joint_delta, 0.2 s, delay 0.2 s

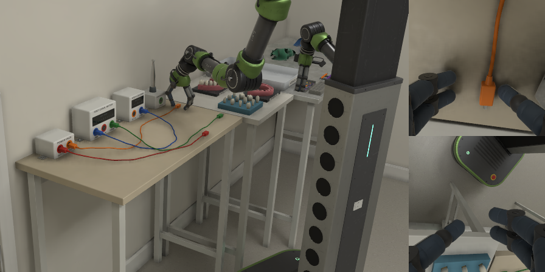R joints 3 -18 136 -11 -98 -139, 335 -213 123, -15 29 -94, -69 65 31, 27, tips 0 -22 146, 12 22 147, -12 21 147. L joints -8 17 77 -23 -61 -137, 640 174 19, 4 -7 -100, 88 48 0, 46, tips 0 32 146, 12 -31 147, -12 -31 147. Torso joints 706. Base. Camera -1089 1409 769, 72 -57 -39, -60 -79 5

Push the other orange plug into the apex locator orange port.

Rt500500500i500500500m500500500 L500502495498502502492t500496500i500504500m500504500 B500500500
